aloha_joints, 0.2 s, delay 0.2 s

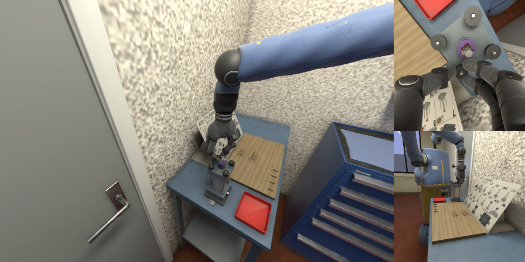R joints 122 21 -107 121 -71 23 69, 599 11 197, 0 0 -100, -50 86 0, 10, tips 0 -16 176, 15 15 177, -15 17 178. Torso joints 634. Base. Camera 143 14 619, 81 17 -56, 20 -98 0
[2.134, 0.364, -1.867, 2.105, -1.232, 0.399, 1.203, 0.06, 0.000, -0.016, 0.176, 0.015, 0.015, 0.177, -0.015, 0.017, 0.178, 0.634, 0.000, 0.000, 0.000]

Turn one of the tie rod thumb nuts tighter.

[2.153, 0.359, -1.892, 2.105, -1.208, 0.406, 1.777, 0.00, 0.000, 0.015, 0.159, 0.015, -0.009, 0.166, -0.015, -0.009, 0.166, 0.633, 0.000, 0.000, 0.000]
